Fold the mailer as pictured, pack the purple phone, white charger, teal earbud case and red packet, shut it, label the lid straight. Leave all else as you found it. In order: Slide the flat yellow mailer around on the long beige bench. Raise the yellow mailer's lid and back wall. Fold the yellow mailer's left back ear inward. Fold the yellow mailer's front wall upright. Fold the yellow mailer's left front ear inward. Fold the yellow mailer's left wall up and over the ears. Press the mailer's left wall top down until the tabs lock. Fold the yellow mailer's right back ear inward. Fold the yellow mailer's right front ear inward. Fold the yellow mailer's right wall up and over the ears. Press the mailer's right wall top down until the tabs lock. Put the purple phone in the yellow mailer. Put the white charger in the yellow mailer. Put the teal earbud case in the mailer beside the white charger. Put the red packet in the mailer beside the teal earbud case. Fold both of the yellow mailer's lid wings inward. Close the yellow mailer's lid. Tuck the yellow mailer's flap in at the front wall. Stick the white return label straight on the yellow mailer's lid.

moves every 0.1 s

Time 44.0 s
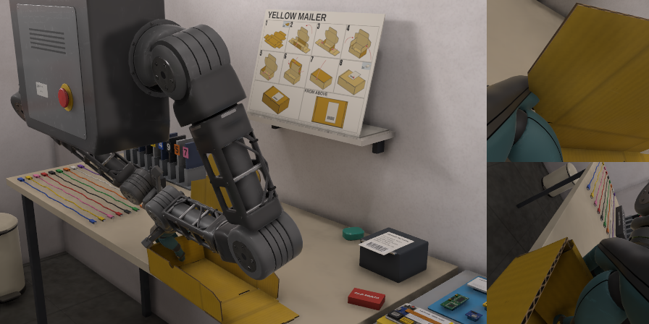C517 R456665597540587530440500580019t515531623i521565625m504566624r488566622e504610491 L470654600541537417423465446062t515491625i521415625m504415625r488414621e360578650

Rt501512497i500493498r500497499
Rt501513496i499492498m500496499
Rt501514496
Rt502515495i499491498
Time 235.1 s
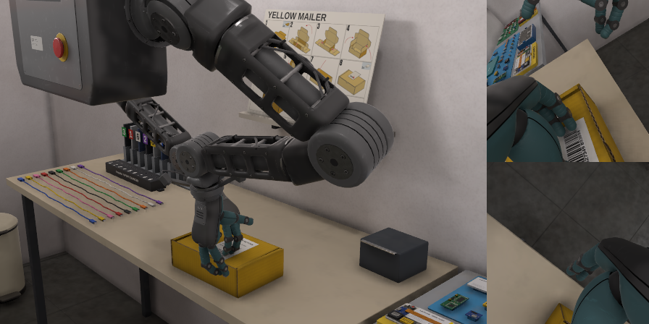C517 R493634541553567552452574453096t515488623i523604625m506606625r490540566e535561468 L481650577500600500426500567041t516480624i524426625m506422627r490460566e409562654

R526492494 L496475504t499518500i500482500m500479499
R527491495 L490469511t499525500i500472500m500475498
R526492495 L478475523t500522499m500480498
R526492495 L468485533t500516498i499489499
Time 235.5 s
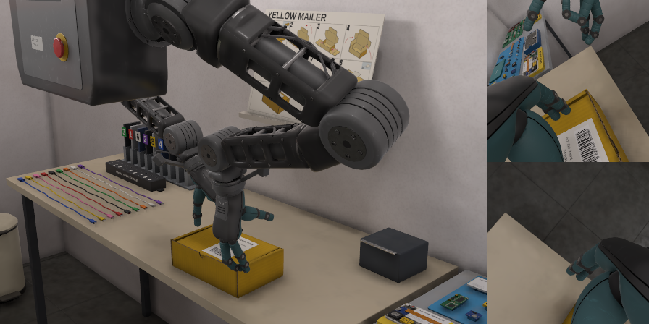C517 R504630538553567552452574453096t515488623i523604625m506606625r490540566e538552461 L476639583500600500426500567095t515506624i524398625m506395625r490460566e403556659

R526492495 L461492538i499495499e459469518
R526492494 L460492539i500497499e459465516
R527492494 L460492539e458464512
R527492494 L461492539e460462509
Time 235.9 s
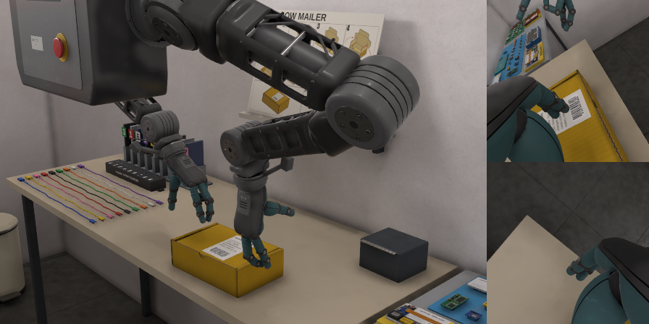C517 R514627536553567552452574453096t515488623i523604625m506606625r490540566e539543455 L460636599500600500426500567096t515512623i524396625m506394625r490460566e386543666

R526492494 L461492539
R525493495 L464492537
R516495497 L477495523
R507498499 L491499509
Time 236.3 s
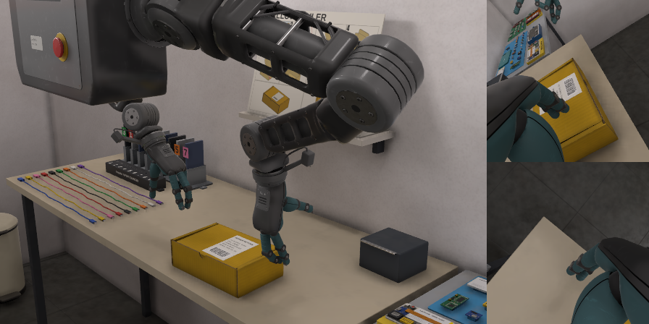C517 R522624534553567552452574453096t515488623i523604625m506606625r490540566e539536450 L448634611500600500426500567096t515512623i524395625m506394625r490460566e373529667

L500500500500500500500
L500500500
hold
hold
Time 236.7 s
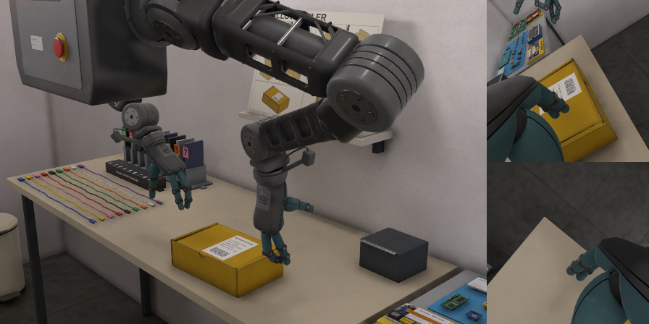C517 R522624534553567552452574453096t515488623i523604625m506606625r490540566e539535450 L448634611500600500425500567096t515512623i524395625m506394625r490460566e372529667

hold
hold
hold
hold
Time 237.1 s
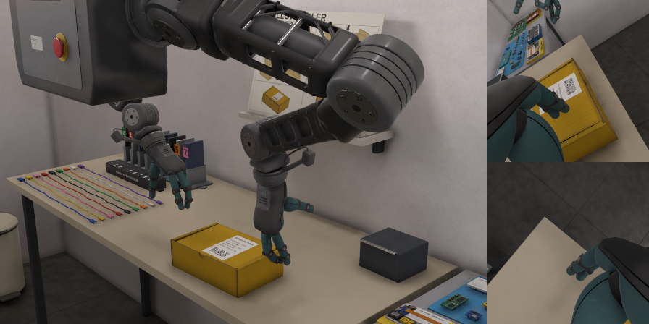C517 R522624534553567552452574453096t515488623i523604625m506606625r490540566e539535450 L448634611500600500426500567096t515512623i524395625m506394625r490460566e372529667

hold
hold
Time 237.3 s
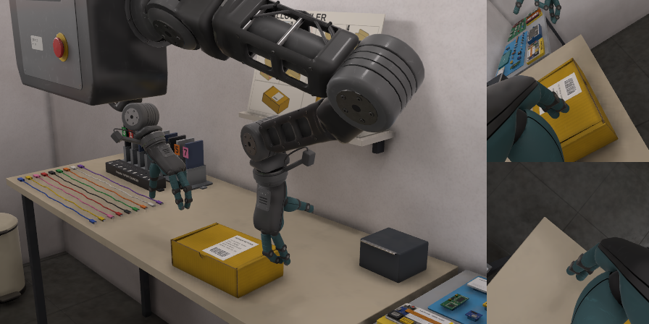C517 R522624534553567552452574453096t515488623i523604625m506606625r490540566e539535450 L448634611500600500426500567096t515512623i524395625m506394625r490460566e372529667

hold
hold
hold
hold
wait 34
done
